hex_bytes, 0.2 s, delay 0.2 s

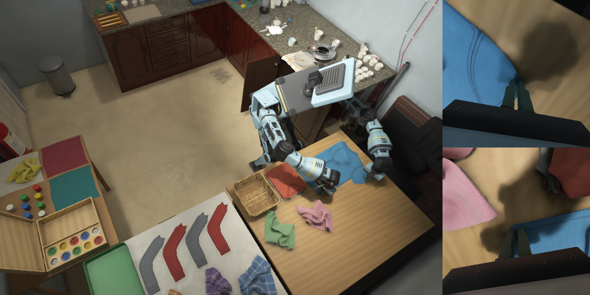R 653 1586 755, -1 100 3, -54 -3 84, 9. L 968 1586 854, -1 100 2, 62 2 -78, 7. Base. Camera 2361, 2 83 56, 100 -3 0

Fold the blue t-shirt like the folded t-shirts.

80680F801800800800F2B8017EE801800800800F5C800800800
